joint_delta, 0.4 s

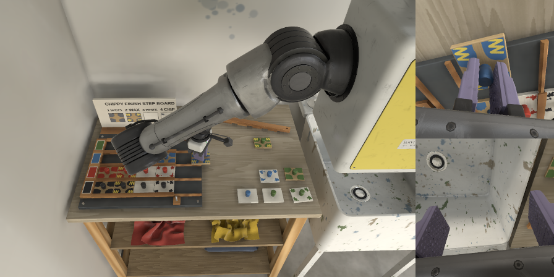R joints -18 23 -20 140 23 -109 22, 222 -185 1028, -2 14 -99, -24 96 14, 94. L joints -5 57 -35 102 44 -65 98, 296 401 884, 0 0 -100, -91 42 0, 16. Torso joints 582. Base. Camera -408 394 1743, 67 -2 -74, -2 -100 0

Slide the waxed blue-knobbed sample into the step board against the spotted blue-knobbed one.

L527497505433536519439484 B500500500
